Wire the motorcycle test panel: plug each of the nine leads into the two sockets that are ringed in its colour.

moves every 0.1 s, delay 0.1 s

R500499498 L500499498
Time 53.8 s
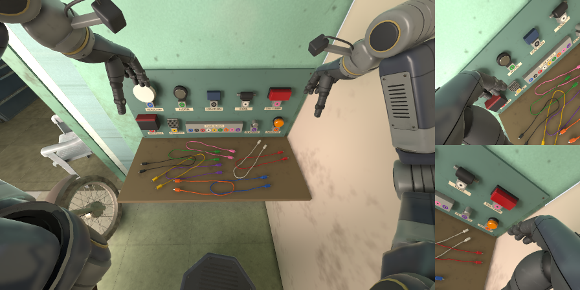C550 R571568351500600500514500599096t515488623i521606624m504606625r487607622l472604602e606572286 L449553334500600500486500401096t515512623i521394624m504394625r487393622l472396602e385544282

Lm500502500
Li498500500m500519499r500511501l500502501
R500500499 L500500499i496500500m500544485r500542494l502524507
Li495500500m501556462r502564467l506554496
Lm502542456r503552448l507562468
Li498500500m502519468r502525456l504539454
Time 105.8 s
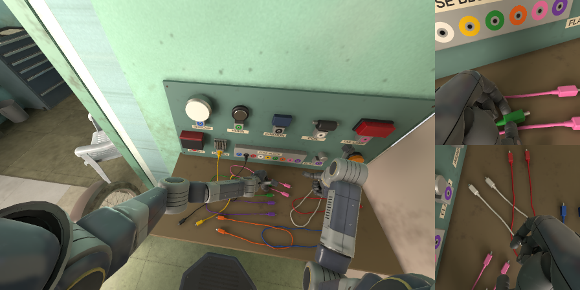C550 R595649329465576554578556472025t517519606i516575608m507543574r490541566l479539559e568632245 L565690344552585492481503402003t519470607i519447609m507457572r490460564l478460558e466614298

Lt502471479i508530470m500500497l501499498
Li508531469m500500497r500500497l500500498
Lt502472478m500500497l500500498
L498502500m500500497r500499497l500500498
L498499500
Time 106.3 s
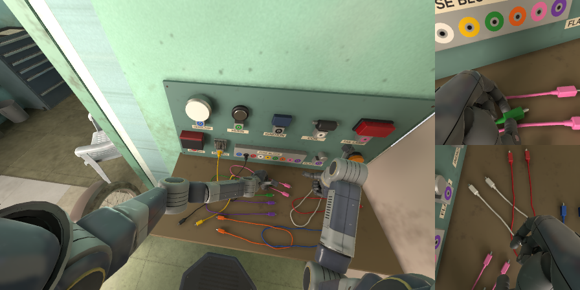C550 R595649329465576554578556471025t517519606i516575608m507543574r490541566l479539559e568632245 L565689344552585493480503402001t519467607i519444610m507457568r490460560l479460554e466614298

L498493501499499500500m500500497r500499498l500499498
L498487500498498499500
L499483498494495496500i509534468m500499498r500499498l500499498e492497506
L499483497490491493500e493497505
L499486499486488491500e494500501
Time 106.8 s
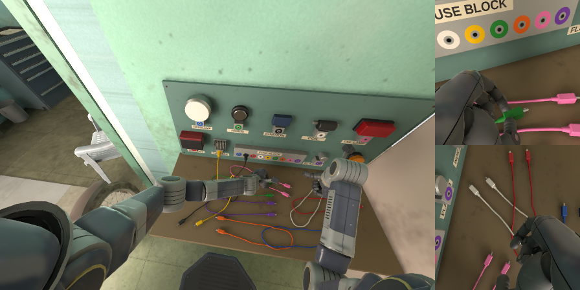C550 R595649329465576554578556471025t517519606i516575608m507543574r490541566l479539559e567632244 L565685343554584491485499401001t519466607i518443610m507456564r490459557l478459552e463614298

L500489499483485489500m500499499r500499499e496503497
L501491498482484488500e496505496
L501492497481483487500e497505495
L501493497481483487500
L501493497481483487500
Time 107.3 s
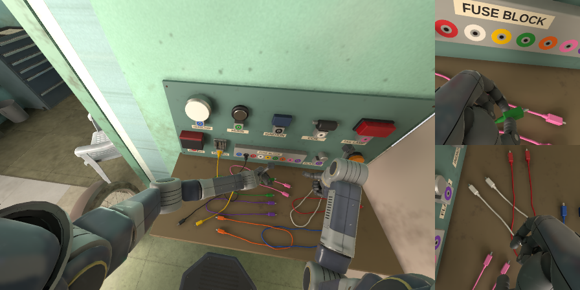C550 R595649329465576554578556471025t517519606i516575608m507543574r490541566l479539559e567632244 L566679342573566485509469405001t519466607i518443610m507455563r490458556l478459551e460616297

L502493497481484487500
L503492497481484487500
L503492497481483487500
L503493497481483487500
L503492498481483487500
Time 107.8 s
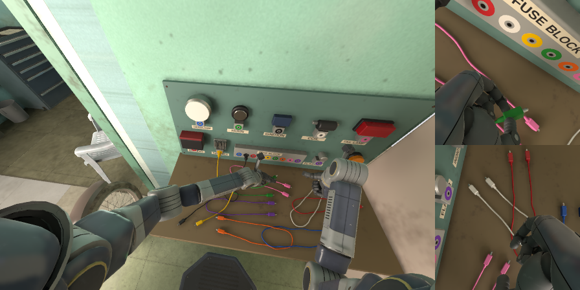C550 R595649329465576554578556471025t517519606i516575608m507543574r490541566l479539559e567632244 L568674342591541492524434429001t519466607i518443610m507455563r490458556l478459551e460620292

L503492498481484487500e501503495
L503492499481484487500e501502496
L503493499481483487500e503503495
L504493500481483487500
L504493502481484487500
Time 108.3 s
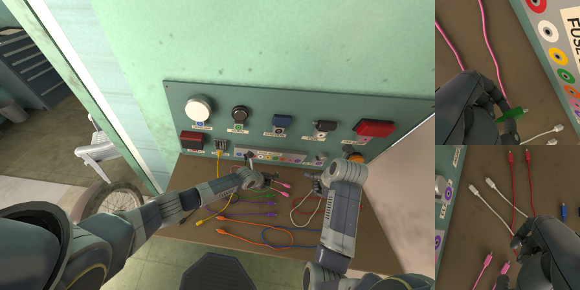C550 R595649329465576554578556471025t517519606i516575608m506543574r490541566l479539559e567632244 L571670342598518512521409466001t519466607i518443610m507455563r490458556l478459551e460622289

L503494504482484488500
L503496506483485489500
L502497509487488491500
L502497511490491493500
L501498510494495496500
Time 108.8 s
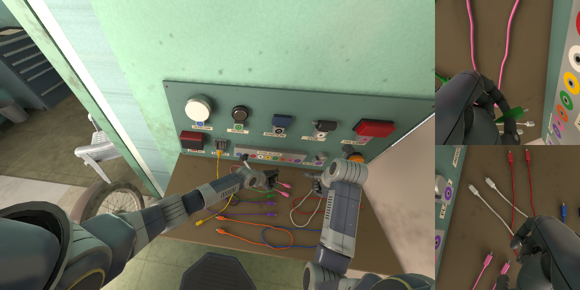C550 R595649329465576554578556471025t517519606i516575608m507543574r490541566l479539559e567632244 L573667346593505535505400501001t519466607i518443610m507455563r490458556l478459551e464623286

L501499507498498498500
L499499504
hold
hold
hold
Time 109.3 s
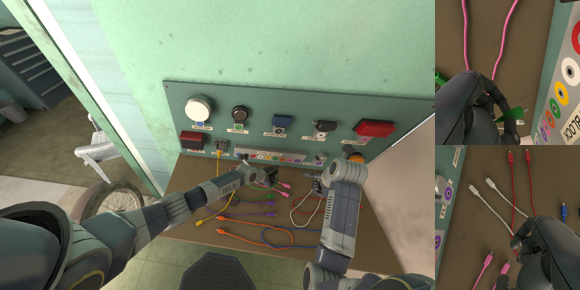C550 R595649329465576554578556471025t517519606i516575608m507543574r490541566l479539559e567632244 L574666350592503540501400506001t519466607i518443610m507455563r490458556l478459551e465621288

L499498503502500500500
L499497508504500499500
L499496513506500499500
L499495515507500499500
L499496513506500499500
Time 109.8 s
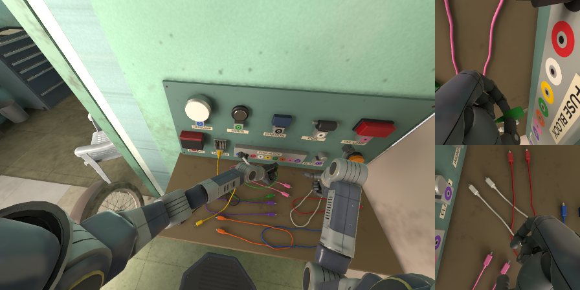C550 R595649329465576554578556471025t517519606i516575608m506543574r490541566l479539559e567632244 L574665355592500540500400500001t519466607i518443610m507455563r490458556l478459551e466620289

L499497510
L499498507500500500500
L500499505498500501500
L500499503496500501500
L499498503495500500500
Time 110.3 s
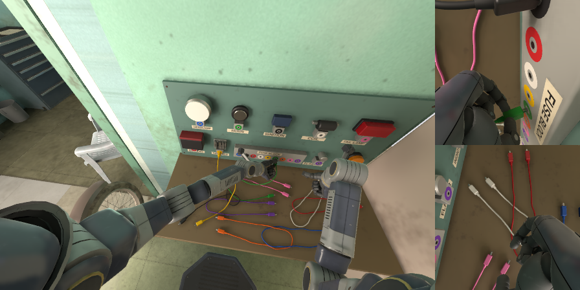C550 R595649329465576554578556471025t517519606i516575608m506543574r490541566l479539559e567632244 L574665360592499539500400498001t519465607i518443610m507455563r490458556l478459551e469618292

hold
hold
hold
L499498503497500501500
L499498505494500501500
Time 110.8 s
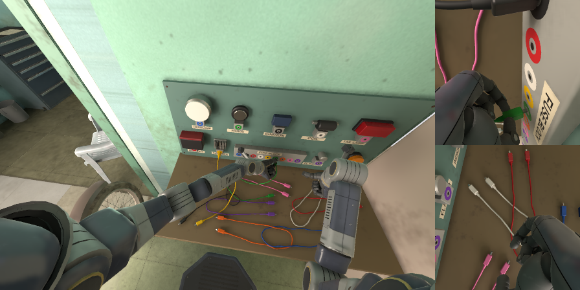C550 R595649329465576554578556471025t517519606i516575608m507543574r490541566l479539559e567632244 L574665360592501539500400502001t518465607i518443610m507455563r490458556l478459551e469617293

L499497507491499501500
L499497508490499501500
L500496510492500501500
L500497512
L500498511t506477483r499499500
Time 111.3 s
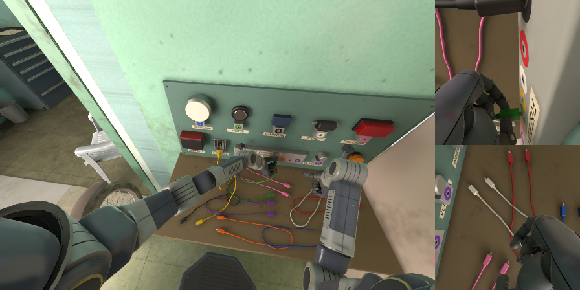C550 R595649329465576554578556472025t517519606i516575608m506543574r490541566l479539559e567632245 L575664363592509538503401517000t515463604i518440611m507455563r490458556l478459551e473613297

L499499510499499500500
Lt506479486i510538466
hold
L499500499
L499500497
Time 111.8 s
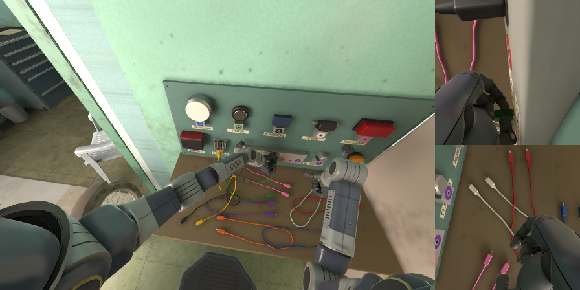C550 R595649329465576554578556471025t517519606i516575608m507543574r490541566l479539559e568632245 L575664365592510539503402518000t516462602i518439611m507455563r490457556l478459551e476610298

L499500497
L499500497
hold
hold
R498494500502500499500 Lt504481489i509534471m500500501l500500501
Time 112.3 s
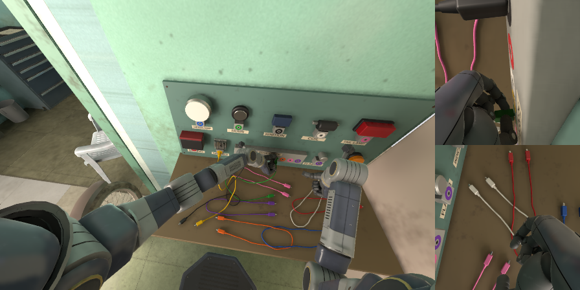C550 R595649329465576554578556471025t517519606i516575608m506543574r490541566l479539559e567632244 L575664364592509539503402517000t517462603i518440611m507455563r490457556l478459551e475611297

R497487501503499498500 Lt502493498i504518486m500501505r500500503l500500503
R496478503505497496500 L498500496t500511503i500495496m500501509r501504506l501502507e496501502
R496469507507495494500 L497500494t499517503i498485496m499499508r501503508l501501505e494502501
R494461510509494492500 L495500491t498517503i497481498m499500506e491506498
R492455510511494491500 L492500487i498487500m500501504r500500504l500500502e486510494
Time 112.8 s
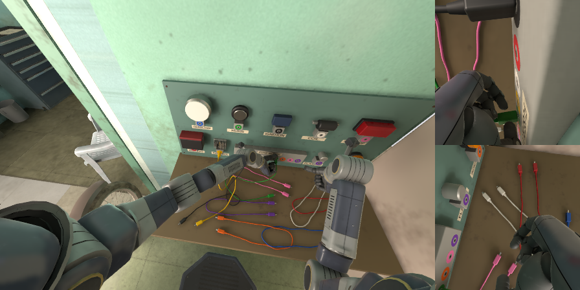C550 R594638331467574559583553480025t517519606i516575608m506543574r490541566l479539559e568632245 L574664363592510539503402518016t517475606i517432607m506455571r490460563l479460557e473612297

R490454509512493491500 L487500482t500504500i500497500e479515491
R488453509512492490500 L483498478t500500499e474517488
R486454507512492490500e512495510 L478493477l500500501
R484454504511492490500e511494510 L473487480
R482455501511491490500e508494510 L468482487
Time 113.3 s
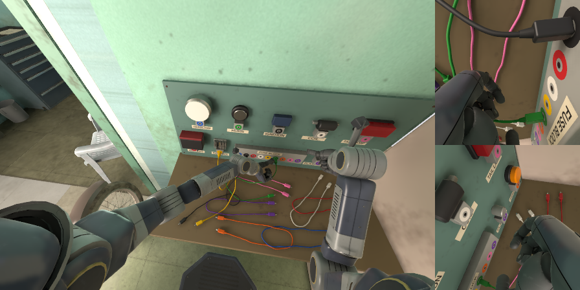C550 R588612337471565570592539503025t517519606i516575608m506543574r490541566l479539559e573630250 L565663353592510539503402518025t516481607i517425607m506457574r490460566l478460559e461620292

R480457499511491490500e507495509 L464478494l501501501
R480463497510491490500e506496508 L460478502
R482468496509492492500e505497508 L459480509
R486477496507494494500e504498506 L462483512
R491486497504497496500e503498504 L468486512
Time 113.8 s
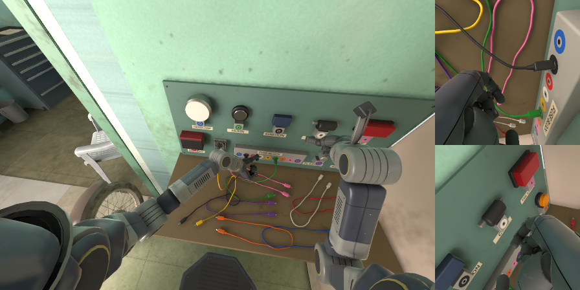C550 R579592336470557577595520523025t517519606i516575608m506543574r490541566l479539559e577627255 L545652353592510539503402518025t516481606i517425607m507457574r490460566l479461560e447626283

R496493498 L477491509
R498498498501499500500 L485494506
L493497502
hold
R500499499
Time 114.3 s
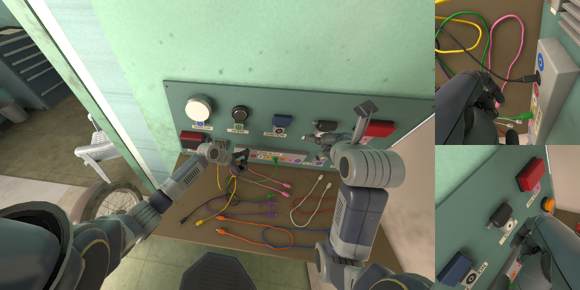C550 R577590336469555577595517525025t517519606i516575608m506543574r490541566l479539559e577627256 L537649357592510539503402518025t516481606i517425607m507457574r490460566l479461560e443627281

hold
hold
B500494500
B500483500
B500471500
L505499498501500500500 B500460500
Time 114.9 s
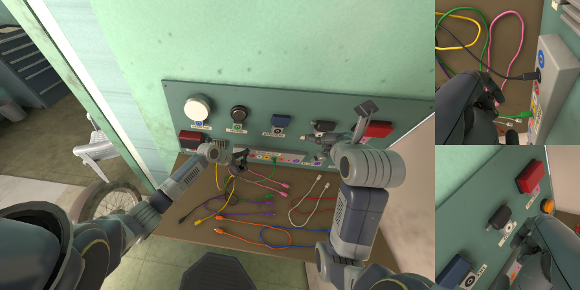C550 R578589336470556577595516525025t517519606i516575608m506543574r490541566l479539559e579627256 L538649356592509539502402518025t516481606i517425607m507457574r490460566l479461560e444627281

B500451500
B500445501
B500442501
B499442500
B499443500
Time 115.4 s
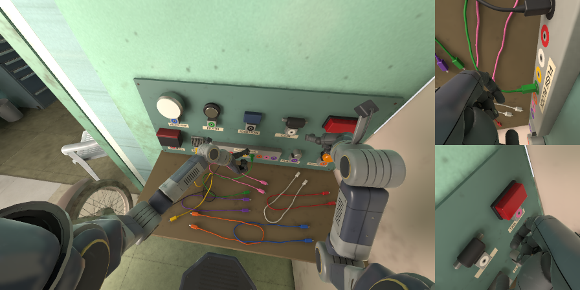C550 R577590336469555577595517525025t517519606i516575608m507543574r490541566l479539559e574627256 L536649357592509539502401517025t516481606i517425607m507457574r490460566l479461560e439627281

B500447500
B500454501
B500462500
B500472500
B500484500
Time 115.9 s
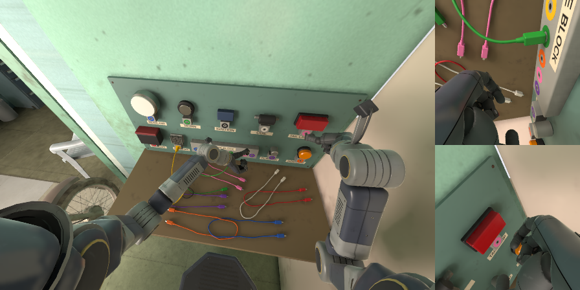C550 R577590336469555577595517526025t517519606i516575608m506543574r490541566l479539559e574627256 L536649357592509539503401517025t516481606i517425607m507457574r490460566l479461560e439627281

hold
hold
hold
hold
hold
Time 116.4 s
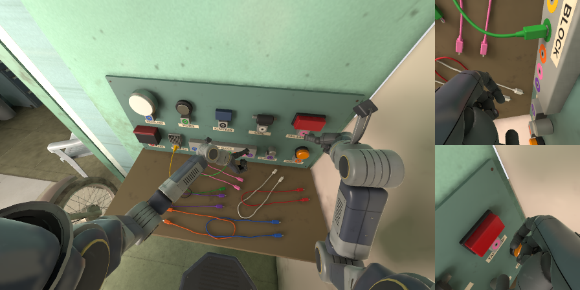C550 R577589336469556577595517526025t517519606i516575608m507543574r490541566l479539559e579627256 L537649357592509539502401517025t516481606i517425607m507457574r490460566l479461560e444627281

hold
L501500499
hold
hold
hold
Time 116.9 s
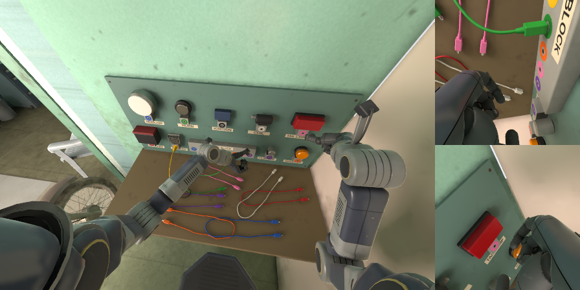C550 R577590336469555577595517525025t517519606i516575608m506543574r490541566l479539559e577627256 L537649357592509539502401517025t516481606i517425607m507457574r490460566l479461560e443627281

L499499496502502501500
L499498493505505502500
L498496489509509504500
L496495484512513505500
L495495480515517506500
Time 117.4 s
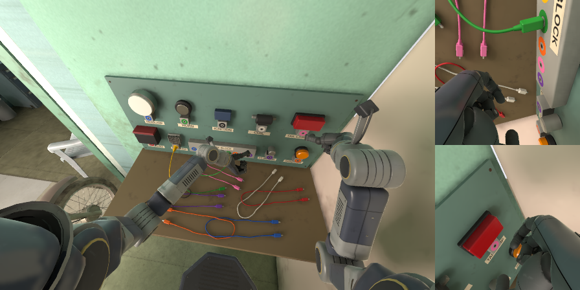C550 R577590336469555577595517525025t517519606i516575608m507543574r490541566l479539559e577627256 L536648353595510530508401507025t516481606i517425607m507457574r490460566l479461560e442627280

L495497478517519508500
L495498478518519508500
L495501477518520508500
L494505478518520508500
L494509481519520508500e493502491
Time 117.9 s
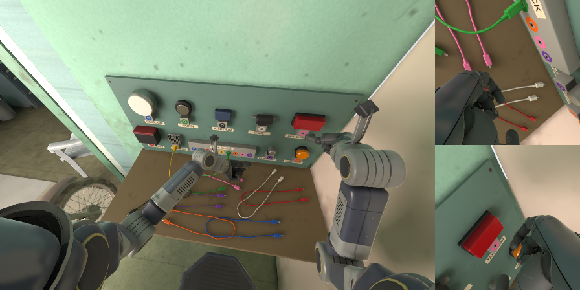C550 R577589336469555577595517525025t517519606i516575608m507543574r490541566l479539559e578627256 L534648340598519500518406470025t516481606i517425607m507457574r490460566l479461560e439629274

L495513484519520508500
L496517488518520508500
L497520492518520508500
L498521497518520508500
L499521502518520508500
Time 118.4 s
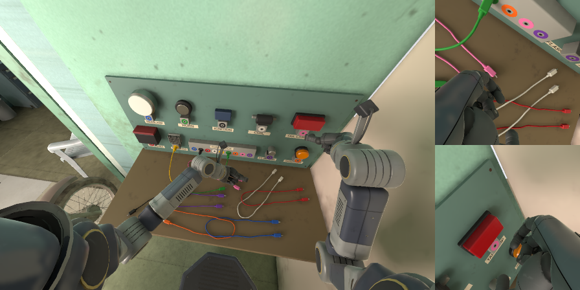C550 R577589336469555577595517525025t517519606i516575608m507543574r490541566l479539559e578627256 L531658333589538474513426434025t516481606i517425607m507457574r490460566l479461560e437630270

L501522505519520508500
L501521508519520508500e496491521
L502520509518519508500e497489524
L503519512518519508500
L504518513519520508500
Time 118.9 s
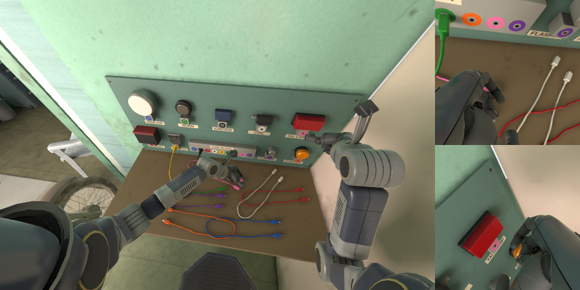C550 R577590336469555577595517525025t517519606i516575608m506543574r490541566l479539559e578627256 L531671337568562461493453412025t516481606i517425607m507457574r490460566l479461560e435626279

L504517514519520508500
L504516514518519507500
L504513513516517507500
L503511511514514506500
L502508508510510504500
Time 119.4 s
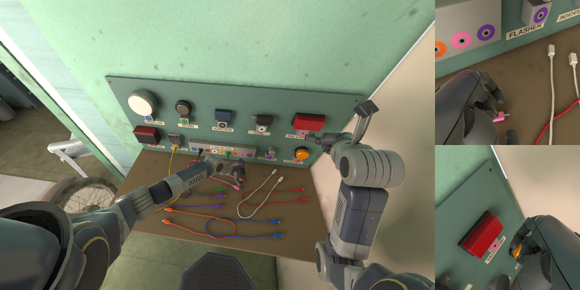C550 R577590336469555577595517525025t517519606i516575608m506543574r490541566l479539559e577627256 L533680345544582464465479409025t516481606i517425607m507457574r490460566l479461560e438620291

L501505505507507502500
L501501501504503501500
hold
hold
hold
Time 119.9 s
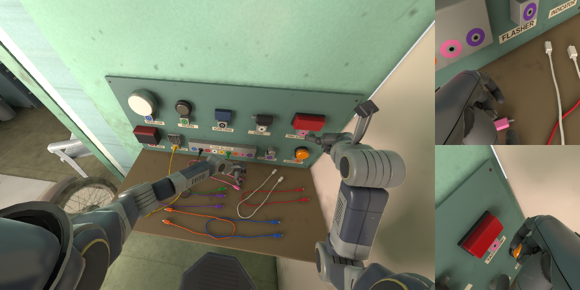C550 R577590336469555577595517525025t517519606i516575608m507543574r490541566l479539559e577627256 L533682347539587469458486410025t516481606i517425607m507457574r490460566l479461560e440619294

R496502503500498498500
R492505508499494496500
R486511515498490494500 L499498498498498499500
R481516521498487492500 L498496496495496498500
R476522525498484491500 L497492492492492497500
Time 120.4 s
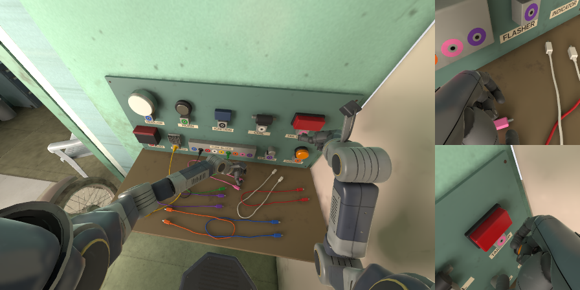C550 R573593341465559573593511535025t517519606i516575608m507543574r490541566l479539559e577627255 L533682347540586467460485410025t516481606i517425607m507457574r490460566l479461560e440619294

R473527526498482490500 L496489488488488495500e492506491
R472531524497482490500 L495486485485484493500e491508486
R472534521497483491500 L494483484483482493500e492510482
R473538517498484492500 L493479486484482493500e493509481
R475541513498484493500 L491476488486485494500e493508483
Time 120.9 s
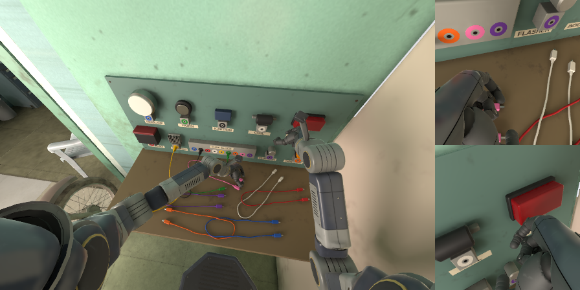C550 R558610354456570556578499563025t517519606i516575608m507543574r490541566l479539559e574629252 L532674340559571461482464408025t516481606i517425607m507457574r490460566l479461560e436623286

R477542509497485494500 L486471492489489495500e491505486
R478544506497486494500 L479469496493493497500
R480546502497486494500 L470469501497497499500
R483547499497487495500 L462472504
R486546496497488495500 L455477506
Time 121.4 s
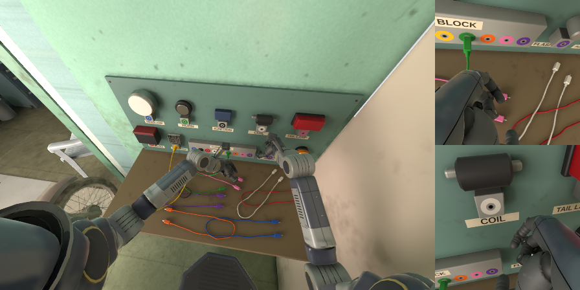C550 R546635357451578539557495582025t517519606i516575608m506543574r490541566l479539559e570632246 L521658338569561462494453412025t516481606i517425607m507457574r490460566l479461560e430626277

R487547492498488495500e494503487 L451482506e481498490
R490547489498489496500 L449486506e481497490
R492547487497490497500 L449490506e483497491
R494547486497491497500 L449493507e485496492
R495546486498492497500 L449494507e486495494
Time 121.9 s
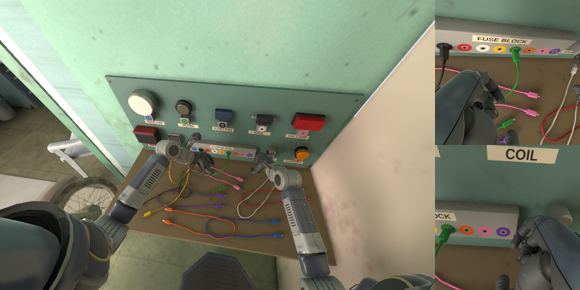C550 R541661352450583524538496593025t517519606i516575608m507543574r490541566l479539559e566633239 L494650342569561462493453412025t516481606i517425607m507457574r490460566l479461560e422625271

R494541488499494497500 L454496506e487494496
R494535491499496498500 L461498505499500500500e488495498
R496524495499497499500 L472498503
R497515498 L483499501
R498507499 L493499500
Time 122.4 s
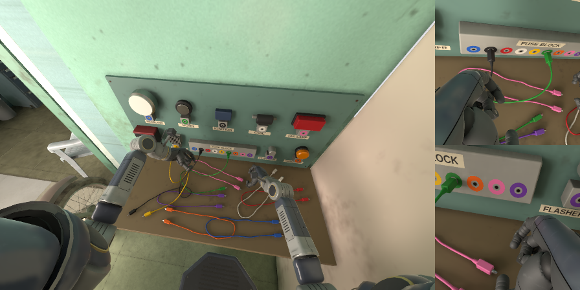C550 R538680347452586517529497596025t517519606i516575608m507543574r490541566l479539559e562634235 L473649345569561461493452412025t516481606i517425607m507457574r490460566l479461560e416623268

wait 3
L500500499
hold
R501499499
R502499499
hold
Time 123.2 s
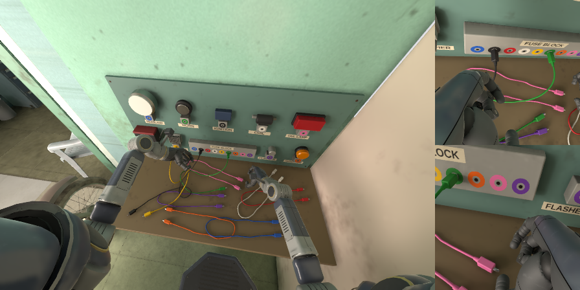C550 R538681347452586517529497596025t517519606i516575608m507543574r490541566l479539559e562634235 L472649345569561461493452413025t516481606i517425607m507457574r490460566l479461560e415623268

hold
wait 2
Re508499502
Re514498502
Re516497503
Re517496503
